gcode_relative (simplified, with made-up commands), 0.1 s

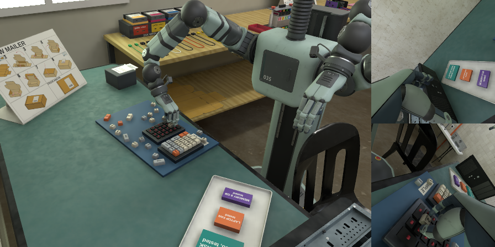R 447 -227 52, 0 -2 -100, 0 100 -2, 14, tips 12 21 105, 12 58 106, 5 37 59, -8 34 52. L 440 280 309, 0 0 -100, -100 0 0, 81, tips 13 10 103, 18 -89 104, 3 -89 105, -11 -90 102. Base. Camera 1069 532 686, -57 -62 -55, -74 67 2

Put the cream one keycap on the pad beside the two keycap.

T1 G91 G1 X-1.5 Y-4.8 Z4.9 A0.2 B-0.1 C-1.0 S16.8
T1 M100 (middle) 0.0 0.0 1.0
